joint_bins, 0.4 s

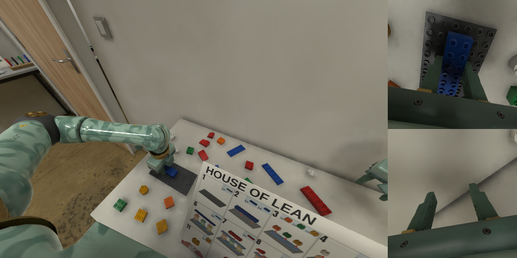R joints 110 70 -119 92 -123 75 -134, 520 -491 850, 18 -16 -97, 66 75 0, 52. L joints 75 56 -91 123 94 -95 -2, 389 227 785, 0 -1 -100, 99 -17 0, 31. Torso joints 265. Base. Camera 172 26 1301, 66 23 -71, 32 -95 0

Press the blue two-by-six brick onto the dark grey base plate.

128 129 128 129 128 128 128 120 131 129 129 130 134 125 130 120 128 128 128 128
